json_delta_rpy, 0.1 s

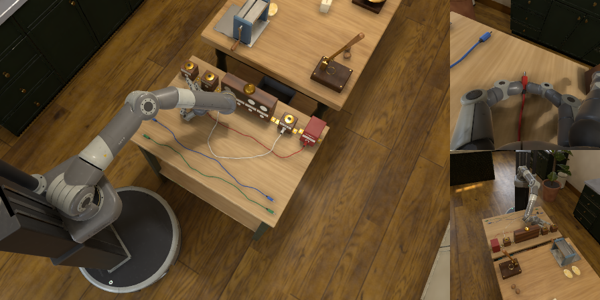R 627 242 10, -45 67 -59, 76 63 15, 5, tips 0 -16 158, 30 125 156, 0 12 160, -30 127 154. Camera 310 -525 1466, 22 29 -93, 80 -59 0

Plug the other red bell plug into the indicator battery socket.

{"arm": {"grip": 0.00}}
